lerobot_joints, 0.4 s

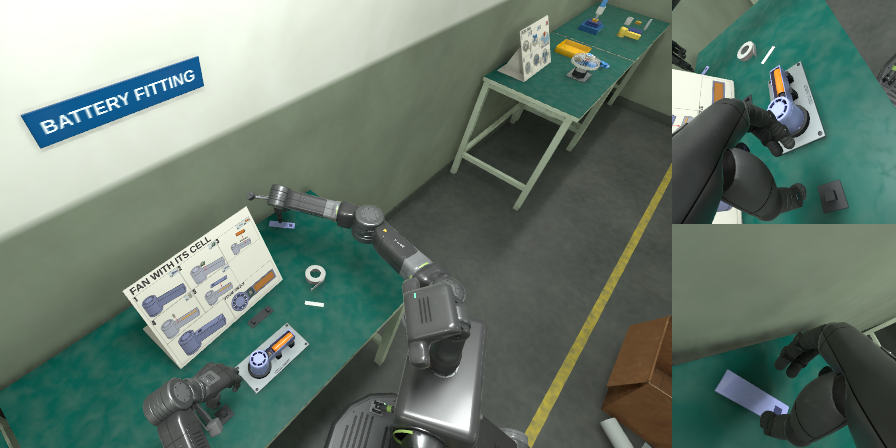R joints 97 38 -87 42 51 -83 80, 671 -506 63, 0 0 -100, 27 -96 0, 44, tips 15 17 125, 23 76 125, 6 76 125, -10 40 66, -21 39 60. L joints 100 44 -79 81 123 -86 -64, 515 175 139, 0 0 -100, 24 97 0, 37, tips 15 -21 125, 24 -73 126, 6 -73 125, -10 -40 66, -22 -39 60. Torso joints 192. Base. Camera 217 429 1177, 16 -65 -74, -94 -33 8
{"right_j1.pos": 97.1, "right_j2.pos": 38.1, "right_j3.pos": -86.9, "right_j4.pos": 41.8, "right_j5.pos": 51.4, "right_j6.pos": -83.4, "right_j7.pos": 80.2, "right_grip.pos": 46, "right_thumb_x.pos": 15.2, "right_thumb_y.pos": 17.4, "right_thumb_z.pos": 124.6, "right_index_x.pos": 23.5, "right_index_y.pos": 76.3, "right_index_z.pos": 125.2, "right_middle_x.pos": 6.0, "right_middle_y.pos": 76.4, "right_middle_z.pos": 125.1, "right_ring_x.pos": -9.9, "right_ring_y.pos": 40.1, "right_ring_z.pos": 66.2, "right_little_x.pos": -20.9, "right_little_y.pos": 38.7, "right_little_z.pos": 59.6, "left_j1.pos": 99.8, "left_j2.pos": 43.6, "left_j3.pos": -78.7, "left_j4.pos": 80.7, "left_j5.pos": 122.5, "left_j6.pos": -86.4, "left_j7.pos": -64.4, "left_grip.pos": 38, "left_thumb_x.pos": 14.9, "left_thumb_y.pos": -20.9, "left_thumb_z.pos": 124.5, "left_index_x.pos": 23.7, "left_index_y.pos": -72.6, "left_index_z.pos": 125.8, "left_middle_x.pos": 6.2, "left_middle_y.pos": -72.6, "left_middle_z.pos": 125.4, "left_ring_x.pos": -10.0, "left_ring_y.pos": -39.8, "left_ring_z.pos": 65.8, "left_little_x.pos": -21.6, "left_little_y.pos": -38.8, "left_little_z.pos": 59.6, "t1.pos": 191.9, "forward.pos": 0.0, "left.pos": 0.0, "turn_left.pos": 0.0}

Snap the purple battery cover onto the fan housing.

{"right_j1.pos": 94.4, "right_j2.pos": 37.6, "right_j3.pos": -86.6, "right_j4.pos": 40.8, "right_j5.pos": 50.5, "right_j6.pos": -80.9, "right_j7.pos": 81.4, "right_grip.pos": 46, "right_thumb_x.pos": 15.2, "right_thumb_y.pos": 17.6, "right_thumb_z.pos": 124.6, "right_index_x.pos": 23.4, "right_index_y.pos": 76.4, "right_index_z.pos": 125.2, "right_middle_x.pos": 6.0, "right_middle_y.pos": 76.5, "right_middle_z.pos": 125.1, "right_ring_x.pos": -10.0, "right_ring_y.pos": 40.2, "right_ring_z.pos": 65.6, "right_little_x.pos": -20.5, "right_little_y.pos": 38.7, "right_little_z.pos": 59.7, "left_j1.pos": 99.8, "left_j2.pos": 43.6, "left_j3.pos": -78.7, "left_j4.pos": 80.6, "left_j5.pos": 122.5, "left_j6.pos": -86.4, "left_j7.pos": -64.4, "left_grip.pos": 38, "left_thumb_x.pos": 15.0, "left_thumb_y.pos": -21.0, "left_thumb_z.pos": 124.5, "left_index_x.pos": 23.7, "left_index_y.pos": -72.1, "left_index_z.pos": 125.8, "left_middle_x.pos": 6.2, "left_middle_y.pos": -72.7, "left_middle_z.pos": 125.4, "left_ring_x.pos": -10.1, "left_ring_y.pos": -39.8, "left_ring_z.pos": 65.7, "left_little_x.pos": -21.4, "left_little_y.pos": -38.7, "left_little_z.pos": 59.7, "t1.pos": 191.9, "forward.pos": -0.1, "left.pos": 0.0, "turn_left.pos": 0.0}
